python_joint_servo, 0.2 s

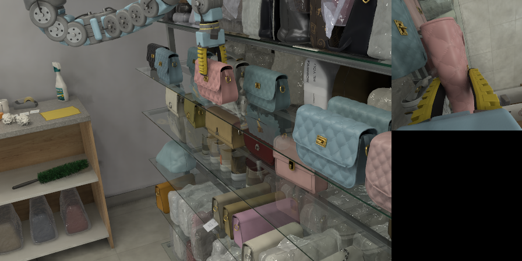R joints 22 33 19 6 -6 -40 -153, 542 -536 1393, 0 0 -100, -100 0 0, 51. Torso joints 535. Base. Camera -61 -1896 1712, 34 88 -33, 92 -39 -10
arm.servo_j([0.386, 0.571, 0.332, 0.101, -0.103, -0.693, -2.667])
arm.gripper.move(0.051)
torso.move(0.535)
base.move(0.000, 0.000, 0.000)

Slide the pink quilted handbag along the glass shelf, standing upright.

arm.servo_j([0.390, 0.572, 0.330, 0.099, -0.105, -0.693, -2.667])
arm.gripper.move(0.042)
base.move(0.000, 0.050, 0.000)
